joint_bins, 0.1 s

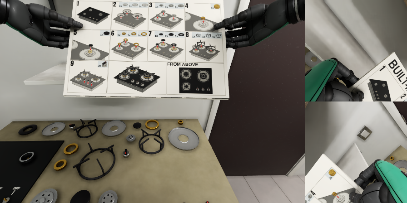R joints 63 41 -8 106 72 -89 108, 512 -194 642, 32 93 -18, 81 -37 -45, 0, tips 14 40 124, 19 53 125, 4 52 124, -13 50 121, -27 53 109. L joints 66 47 -15 104 76 -82 110, 521 192 642, 33 -93 -18, -81 -37 45, 0, tips 16 -38 124, 21 -52 125, 5 -51 123, -12 -48 121, -28 -50 109. Torso joints 393. Base. Camera 95 -2 656, 86 -2 -51, -2 -100 0

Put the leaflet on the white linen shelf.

136 122 121 111 124 133 119 0 128 128 128 128 128 128 128 128 128 128 128 128 128 128 128 136 120 122 110 124 131 119 0 128 128 128 128 128 128 128 128 128 128 128 128 128 128 128 128 128 128 128
